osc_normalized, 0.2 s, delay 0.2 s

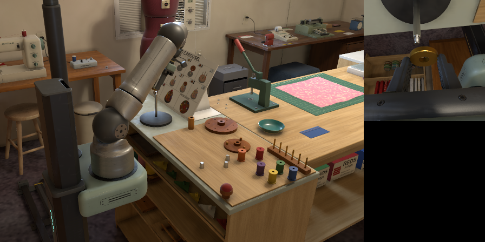R 407 388 182, -50 -1 -87, 1 -100 0, 36. Base. Camera -342 -1039 786, 48 76 -44, 85 -52 3

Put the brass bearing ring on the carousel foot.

[0.004, 0.002, -0.006, 0.000, 0.000, 0.000, 0.52, 0.000, 0.000, 0.000]
